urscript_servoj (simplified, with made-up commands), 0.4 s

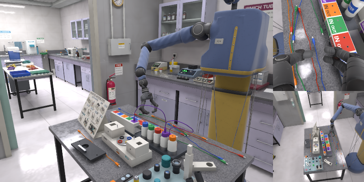R joints 14 77 -48 113 -40 -3 132, 530 -412 96, 21 47 -86, 92 -40 0, 28, tips 0 -26 158, 15 24 160, -15 25 160. Torso joints 917. Base. Camera 1671 472 690, -71 -65 -27, -67 74 -1
servoj([0.2357, 1.3451, -0.8411, 1.9777, -0.6963, -0.0527, 2.3065])
rq_move(208)
set_thumb([0.000, -0.026, 0.158])
set_index([0.015, 0.024, 0.160])
set_middle([-0.015, 0.025, 0.160])
set_torso([0.917])
set_base([0.000, 0.000, 0.0000])

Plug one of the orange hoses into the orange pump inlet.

servoj([0.3201, 1.3369, -0.9296, 2.0484, -0.9748, -0.2908, 2.1957])
set_base([0.000, 0.000, 0.0005])
